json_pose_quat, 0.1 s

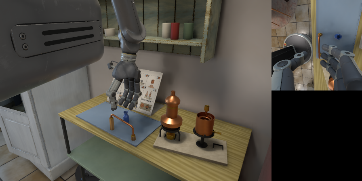R 519 61 157, -16 13 -98, 91 -35 -20, 42, tips 0 -41 176, 30 24 178, 0 24 178, -30 24 178. Base. Camera -84 -228 484, 87 33 -38, 34 -94 -2
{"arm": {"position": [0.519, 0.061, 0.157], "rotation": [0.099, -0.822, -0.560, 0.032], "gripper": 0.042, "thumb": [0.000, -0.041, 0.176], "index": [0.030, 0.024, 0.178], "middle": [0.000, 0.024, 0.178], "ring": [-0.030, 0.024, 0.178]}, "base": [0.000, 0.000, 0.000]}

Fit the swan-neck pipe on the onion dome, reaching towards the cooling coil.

{"arm": {"position": [0.518, 0.065, 0.127], "rotation": [0.108, -0.809, -0.577, 0.028], "gripper": 0.029, "thumb": [0.000, -0.029, 0.176], "index": [0.030, 0.021, 0.178], "middle": [0.000, 0.022, 0.178], "ring": [-0.030, 0.021, 0.178]}}
